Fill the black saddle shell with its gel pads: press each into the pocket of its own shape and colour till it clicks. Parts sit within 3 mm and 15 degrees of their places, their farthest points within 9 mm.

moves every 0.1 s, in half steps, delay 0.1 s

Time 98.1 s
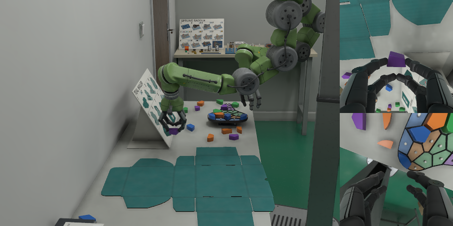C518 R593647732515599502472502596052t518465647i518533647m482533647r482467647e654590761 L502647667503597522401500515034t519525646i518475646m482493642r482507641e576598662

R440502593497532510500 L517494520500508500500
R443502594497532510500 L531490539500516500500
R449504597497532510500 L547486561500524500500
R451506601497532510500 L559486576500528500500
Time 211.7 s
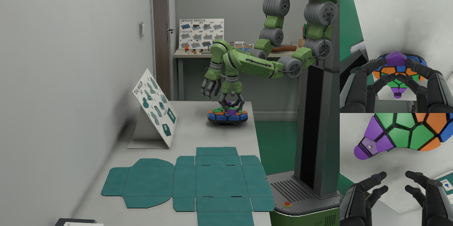C518 R547646779482597514437500423040t518472646i518528646m482527646r482472646e613609818 L571648730502597522400500510038t519527646i518473646m482493641r482508641e641604741

R420492566 L505494602
R418496565 L504498604
R421500564 L505500602
R421502564 L507502603
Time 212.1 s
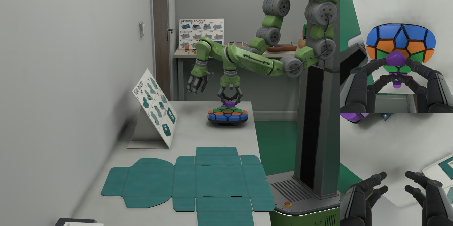C518 R529645793483597514437500423040t518472646i518528646m482527646r482472646e604607822 L571647751502598522400500510038t519527646i518473646m482493641r482508641e644606748

R423504564 L507506603
R435508554 L505512602
R454510539 L505516598
R476506519 L505520580
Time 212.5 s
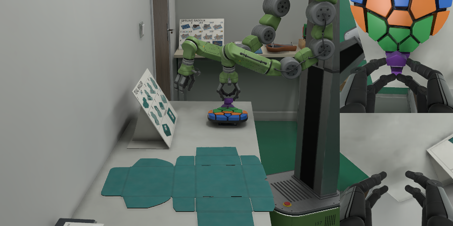C518 R513646805483597515437500423040t518472646i518528646m482527646r482472646e594602825 L572649773503598522400500510038t519527646i518473646m482493641r482508641e645609755

R494500506 L507522556
L503514529
hold
L503498499
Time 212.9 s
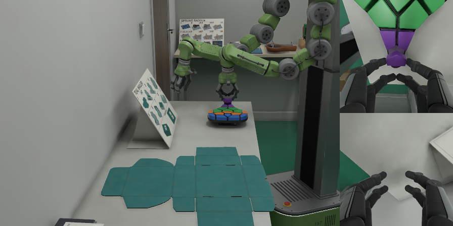C518 R510647808482597514437500423040t518472646i518528646m482527646r482472646e592602826 L573653786503597522400500510038t519527646i518473646m482493641r482508641e645612759

hold
hold
hold
hold
hold
